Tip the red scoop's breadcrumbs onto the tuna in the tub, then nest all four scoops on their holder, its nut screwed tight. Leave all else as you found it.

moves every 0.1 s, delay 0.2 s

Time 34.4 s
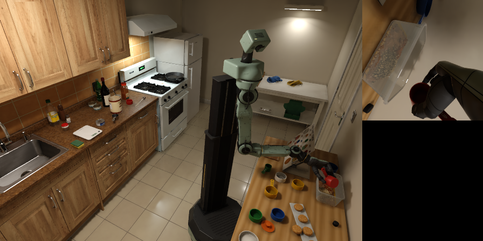C531 R741765500519530407598500520040t519514649i520593650m508554576r486551568e616741556

R467502506524505504500
R465503507527506504500
R465504506529507504500
R467506504529507503500
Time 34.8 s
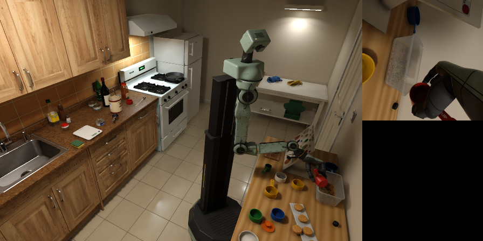C531 R727767504511561421599500513040t519514649i520593650m508554576r486551568e608742557

R470508503529507502500
R472509501530507502500
R474509500530507501500
R476510498529508501500
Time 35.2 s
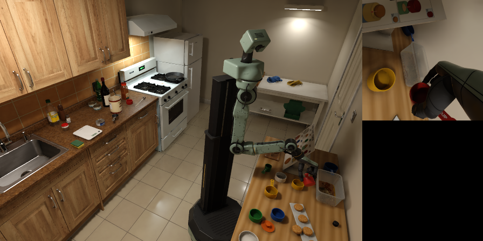C531 R712771508503589454600499504040t519514649i520593650m508554576r486551568e603742558

R478513497529508500500
R480515495530507499500
R481516494530507499500
R483518494529507498500
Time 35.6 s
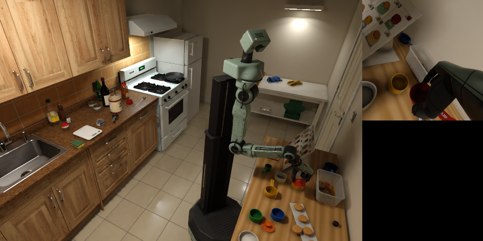C531 R702777510501600498600499494040t519514649i520593650m508554576r486551568e604742558

R486521493528506497500
R489524492526506496500
R492528493522505497500
R494530494517504498500
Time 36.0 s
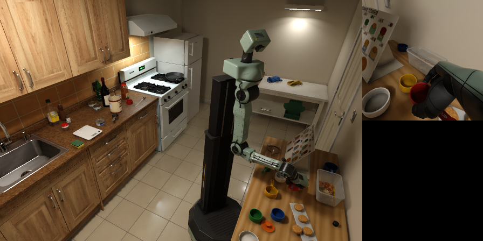C531 R695785509508591540599499484040t519514649i520593650m508554576r486551568e607742554

R497528496510503499500
R499523499t502522497i502479496
R499513500500500500500
hold
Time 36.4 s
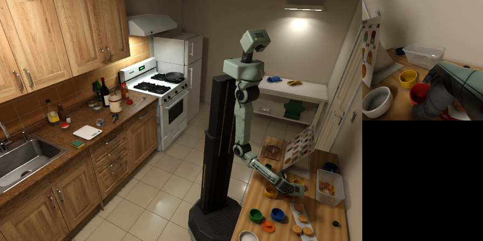C531 R694797508513580559598500478040t519514649i520593650m508554576r486551568e610741548

R500501500
hold
hold
hold
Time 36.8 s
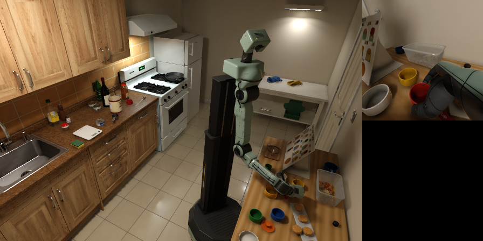C531 R693799508513580559598499479040t520514649i519593650m508554576r486551568e610741548

hold
hold
hold
hold
